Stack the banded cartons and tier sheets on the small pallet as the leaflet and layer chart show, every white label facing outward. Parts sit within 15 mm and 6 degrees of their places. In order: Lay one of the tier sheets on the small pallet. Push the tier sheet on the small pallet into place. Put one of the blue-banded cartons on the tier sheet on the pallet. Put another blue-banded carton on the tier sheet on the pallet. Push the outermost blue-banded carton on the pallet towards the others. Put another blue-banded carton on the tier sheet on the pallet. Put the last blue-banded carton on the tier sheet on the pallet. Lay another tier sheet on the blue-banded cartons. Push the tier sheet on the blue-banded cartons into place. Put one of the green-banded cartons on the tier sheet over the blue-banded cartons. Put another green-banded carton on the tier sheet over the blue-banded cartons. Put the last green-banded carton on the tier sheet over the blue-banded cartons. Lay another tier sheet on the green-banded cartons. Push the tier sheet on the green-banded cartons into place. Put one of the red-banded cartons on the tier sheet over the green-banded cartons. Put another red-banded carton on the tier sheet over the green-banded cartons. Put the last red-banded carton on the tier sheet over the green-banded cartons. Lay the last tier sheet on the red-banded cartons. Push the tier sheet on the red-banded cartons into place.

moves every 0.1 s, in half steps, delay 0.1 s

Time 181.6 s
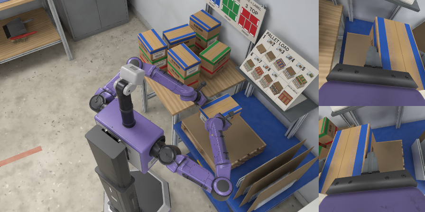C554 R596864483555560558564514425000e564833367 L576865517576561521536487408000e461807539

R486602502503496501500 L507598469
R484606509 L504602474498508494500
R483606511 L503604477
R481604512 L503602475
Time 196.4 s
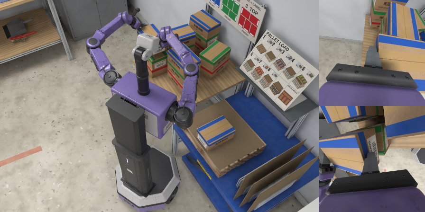C554 R495850636479589541541546422000e540813536 L473849689572562532543497410000e391818599

R498378501 L522378476
R504390494508504503500 L532388467499506498500
R518408475506508504500 L552408452501510497500
R536428457505512502500 L575426436501514497500
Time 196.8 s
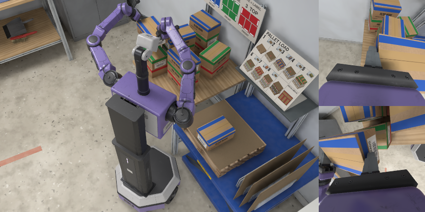C554 R496834634479589541540546421000e537805534 L475833688572562531542496409000e393813599

R554452438503514501500 L601452419501518497500
R566470425503518501500 L617468406499520498500
R572482418500520500500 L624480398499522498500
R573484415500520500500 L627482395499524498500
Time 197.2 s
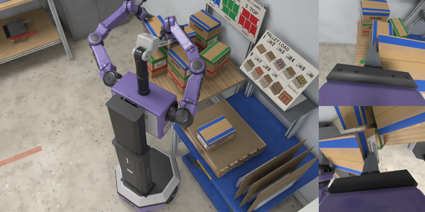C554 R507830622485590540534543416000e554800527 L491829678575562524534496406000e397810600

R573484415500520500500 L625484394499524498500
R571484416500520500500 L622484393499524498500
R572486418501520502500 L621486391499524498500
R571486421501518502500 L620484394499522498500
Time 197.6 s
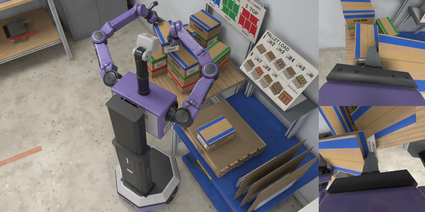C554 R519829607491592537524538411000e568797517 L510829664577562516522497403000e403807602

R565486427501518502500 L610486400499520498500
R557484439501516502500 L596486408498518496500
R542484456503512501500 L572486424498516496500
R526484474 L549486441
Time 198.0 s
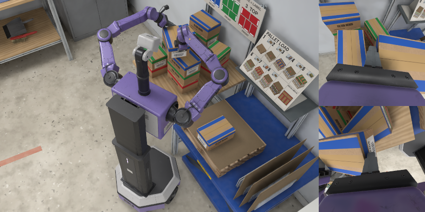C554 R529829596494594534517535408000e576796509 L524829654578562509514497401000e410806603

R511486491507504501500 L528486458
L515486468
hold
hold
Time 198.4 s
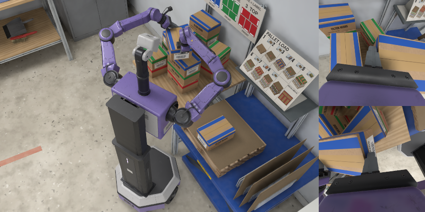C554 R532830593495594533515533407000e579796505 L528829650578562507512497401000e413805604

hold
B500500499
B500500496
B500500493
B500500490
B500500488
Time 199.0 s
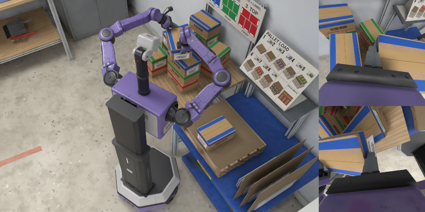C554 R532830592496594533514533407000e579796504 L530829650579562506511497401000e414805604

B500500486
B500500485
B500500483
B500500482
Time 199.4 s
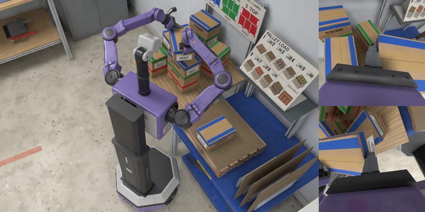C554 R537830589497594533510533406000e580796499 L537829647579562503506497400000e420805607

B500500482
B500500483
B500500483
B499500483
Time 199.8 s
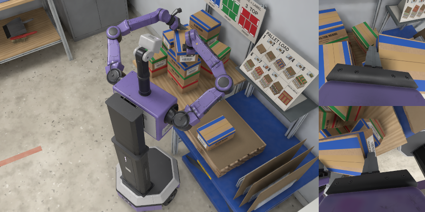C554 R542830585499594533505533406000e580796493 L545829643579562499501497400000e426805609

B499500485
B500500487
B500500489
B500500491
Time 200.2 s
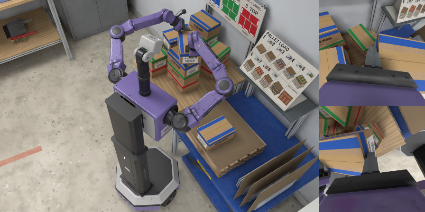C554 R546830582500594533501533406000e580796489 L551829640579561496497497400000e431805610

B500500494
hold
B500500499
B500500497
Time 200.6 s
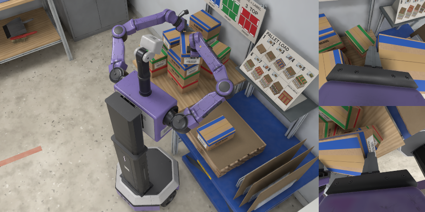C554 R547830581500594533500533406000e580796487 L554829639579561495496497400000e432805611

B500500495
B500500492
B500500489
B500500486
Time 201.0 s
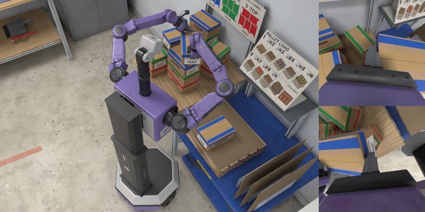C554 R549830580501594533498533406000e580796485 L556829637579561493494497400000e435805612

B500500485
B500500484
B499500483
B499500482
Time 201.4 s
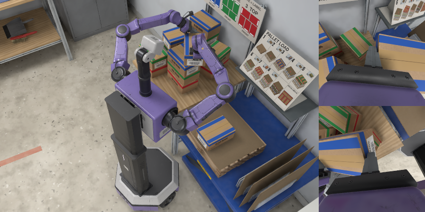C554 R553830576502594533494533406000e580796480 L562829633578561490490497401000e440805613

B500500481
B500500482
B500500484
B500500486
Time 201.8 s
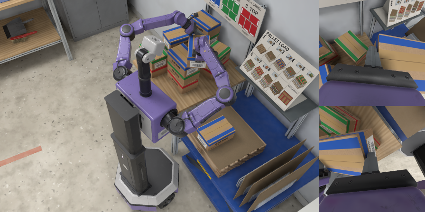C554 R557830571504594533489533406000e579796474 L570829628578561486485497401000e447805614

B500500487
B500500489
B500500491
B500500494
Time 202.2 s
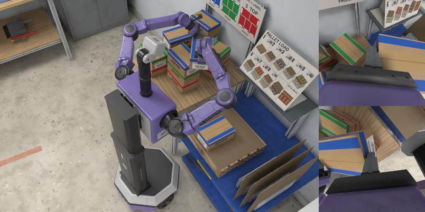C554 R560830568505594533486533407000e579796471 L575829624577561483481497402000e451805615

hold
B500500498
B500500497
B500500495
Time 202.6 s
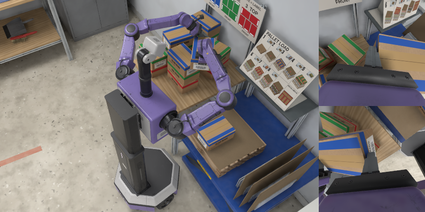C554 R561830567506594533485533407000e579796470 L576829623577561482480497402000e452805615

R501484508 B500500492
B500500489
B500500486
B500500485
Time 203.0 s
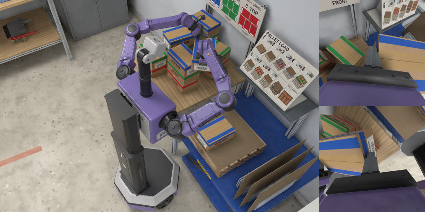C554 R563830565506594533483533407000e578796467 L579829621577561480478497403000e455805615

B500500484
B500500483
B500500482
B500500482
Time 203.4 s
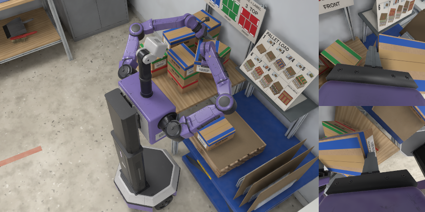C554 R566830561508594532479533408000e577796461 L585829615576561477473497404000e462805616

B500500483
B500500483
B500500484
B500500486
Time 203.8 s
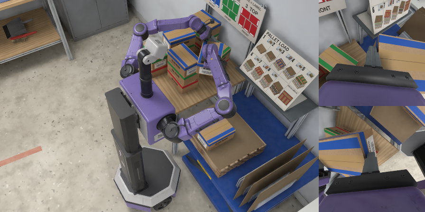C554 R570830556509594532474533409000e576796456 L592829609574561473469497405000e468805616

B499500488
B499500491
B500500493
B500500496
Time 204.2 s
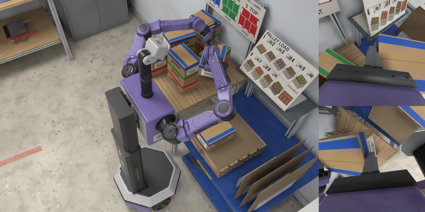C554 R572830552510594532471533410000e575796453 L595829605573561471466497406000e471805616

hold
B500500498
B500500496
B500500493
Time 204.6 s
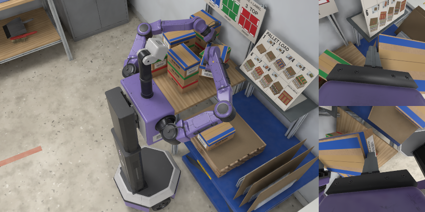C554 R572830551511594531470533410000e575796452 L596829604573561470465497406000e472805616

B500500490
B500500488
B500500486
B500500484
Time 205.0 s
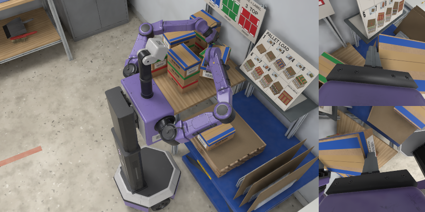C554 R574830548511594531468533411000e573796449 L599829601572561468462497407000e476805615

B500500483
B500500482
B500500482
B500500482
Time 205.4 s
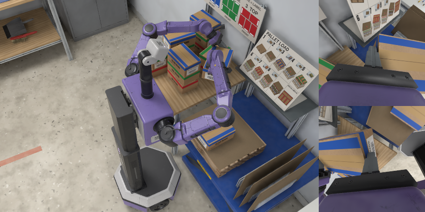C554 R577830543513594531464533413000e571796443 L605829594571561465458497409000e483805615

B500500483
B500500484
B500500486
B500500487
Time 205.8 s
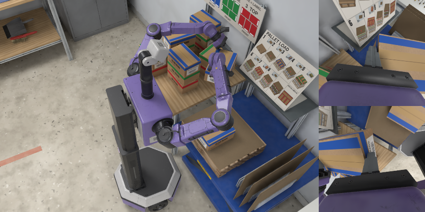C554 R580830538514594530460533415000e569796439 L610829587569561461453497412000e489805614

B500500489
B500500492
B500500495
hold
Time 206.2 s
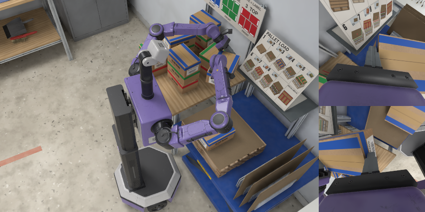C554 R581830535515594530457533416000e568796436 L613829583568561460451497413000e492805613

B500500498
B500500497
B500500494
B500500491
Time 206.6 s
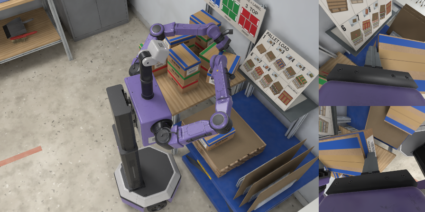C554 R581830534515594529456533416000e568796435 L613829582568561459450497413000e493805613

B500500489
B500500487
B500500485
B500500483
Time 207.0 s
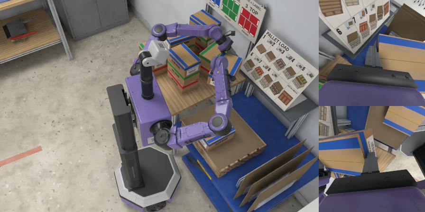C554 R583830530516594529454533418000e566796432 L616829577566561457447497415000e497805612

B500500482
B500500482
B500500482
B500500483
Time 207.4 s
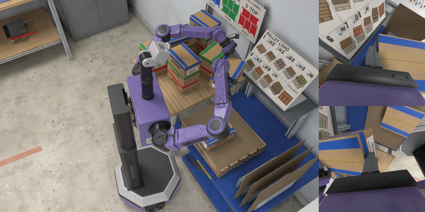C554 R585830524518594528450533420000e563796427 L621829570564561454443497418000e504805610

B500500484
B500500485
B500500486
B500500489
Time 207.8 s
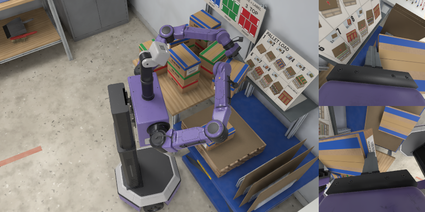C554 R586830519519594527446533423000e560796422 L624829563562561451440497420000e509805609

B500500492
B500500494
hold
B500500498
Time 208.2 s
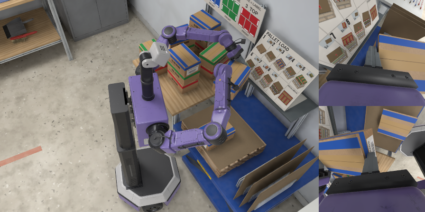C554 R587830516520594527444533424000e559796421 L626829559561561449438497422000e511805608

B500500496
B500500492
B500500488
B500500486
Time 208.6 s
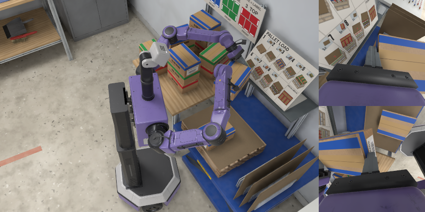C554 R587830514520594526443533425000e557796419 L627829557560561448437497423000e514805607

B500500484
B500500484
B500500484
B500500486
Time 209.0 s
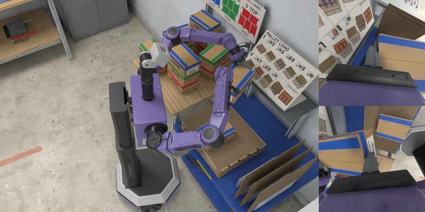C554 R589830509521594526440533427000e554796415 L630829549558561446433497426000e519805605

B500500489
B500500493
hold
hold
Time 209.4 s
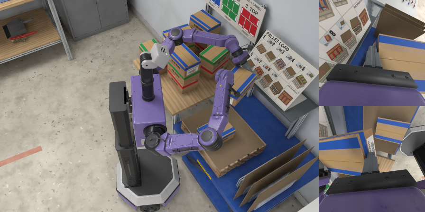C554 R589830505522594525438533429000e553796413 L632829545556561444431497427000e522805604

hold
hold
hold
R504484498 L485486469498504501500
R501484487506504493500 L485486454498506501500
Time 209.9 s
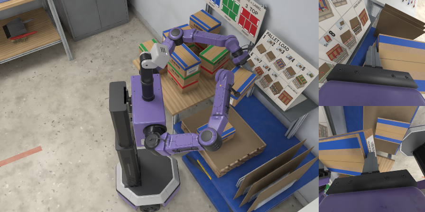C554 R589830505522594525438533429000e553796413 L632829545556561444431497428000e522805603

R498484464505508496500 L486486426498510501500
R495484441503512497500 L488484399498514501500
R492484419503514497500 L489484370498518501500
R492482404501518497500 L490486350498520501500
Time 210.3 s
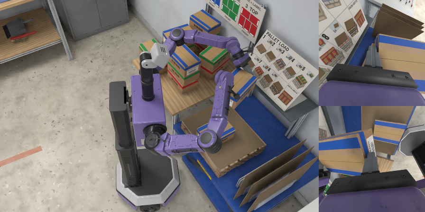C554 R588830499522595523434531431000e551796406 L632829536553561442428497431000e526804599

R489484396501520497500 L488488340498522501500
R488484394502520499500 L487486339498522501500
R489484396502520499500 L485486339498522501500
R490484398500518500500 L484486342498522501500
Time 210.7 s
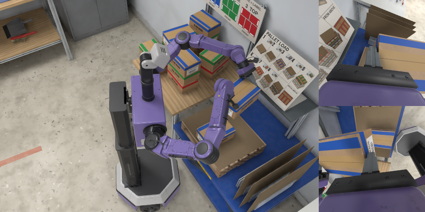C554 R586829483522596518428528437000e546796396 L633829516547561437422497438000e533804591

R492484397500518500500 L484486342498522501500
R493488399500518500500 L483490345498522501500
R494496407502518499500 L481498356497520499500
R495512420503516497500 L481512371496518500500e530510420
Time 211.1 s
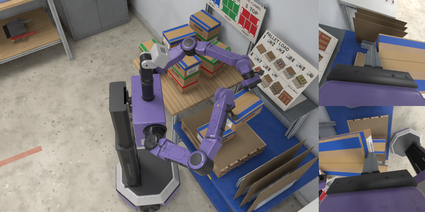C554 R583829463519597512419523445000e537799381 L634829490539562432415497448000e543804572

R498534442503512497500 L479538403496514500500
R501558467 L479560433
R505580487504504494500 L479582461498506501500
R509592501 L479596476
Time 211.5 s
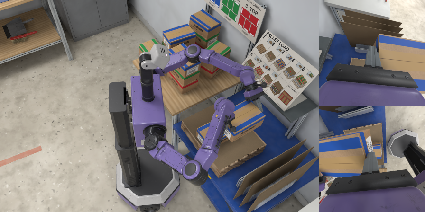C554 R581838452517598510416520450000e533805375 L634837476535561429412497453000e547809566

R509598505 L478604483
R507600506 L476606484
R506600504 L475606482
R509600505 L476606484
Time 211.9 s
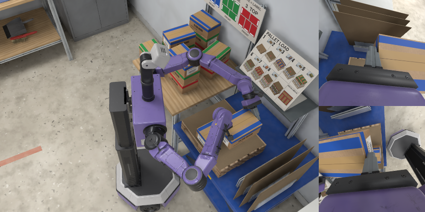C554 R581857452517598510415520451000e533812372 L634855476535561429411497454000e548818567

R509600505 L476608484
R509598507 L477606486
R509590507 L476598484e507548491
R511576506e505534496 L479586485e504542490
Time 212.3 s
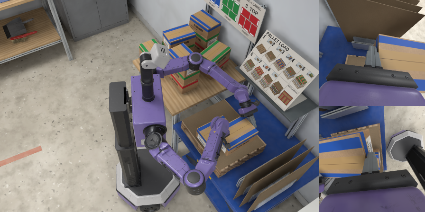C554 R580876452517598510415520451000e534818371 L633875476535561429411498454000e549828567

R511552506e504528498 L479562485e500530489
R511530506 L479540485e500518494
R512506508 L479516485
hold
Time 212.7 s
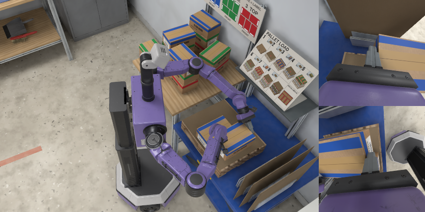C554 R580888452517598510415519451000e535822371 L633886476535561429411498454000e550833566

hold
R512482508
hold
hold
R516494506 L482502484
